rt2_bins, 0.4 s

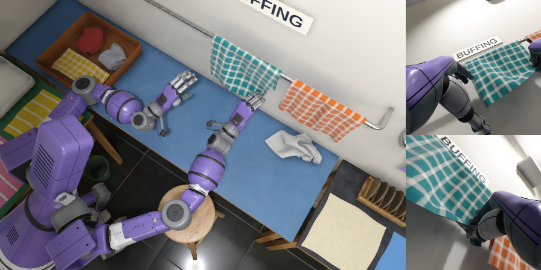R 868 -136 1081, 97 15 -17, 17 2 99, 0, tips 16 44 125, 22 52 126, 4 47 126, -12 47 121. L 705 43 1059, 97 1 -23, -23 0 -97, 92, tips 15 7 124, 21 -100 125, 4 -100 125, -12 -101 121. Base. Camera 376 -454 2126, 22 28 -93, 80 -59 1

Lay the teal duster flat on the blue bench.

0 128 128 128 128 128 128 255 128 128 128 128 128 128 128 128 128 128 128 128 140 125 133 129 96 132 10 128 128 128 128 128 128 128 128 128 128 128 128 128 128 128
